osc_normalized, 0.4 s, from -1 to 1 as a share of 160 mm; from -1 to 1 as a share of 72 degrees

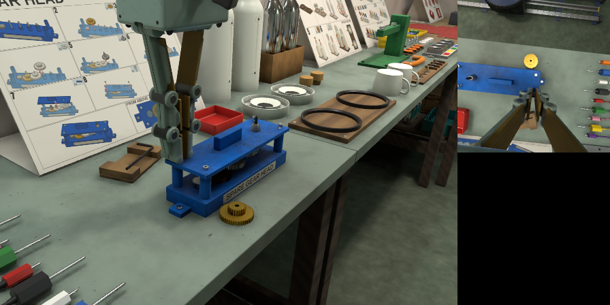R 838 386 92, 0 0 -100, 1 100 0, 7. Base. Camera 464 774 331, 53 -73 -42, -80 -60 4

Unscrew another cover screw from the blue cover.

[0.006, 0.000, 0.000, 0.000, 0.000, 0.103, 0.83, 0.000, 0.000, 0.000]
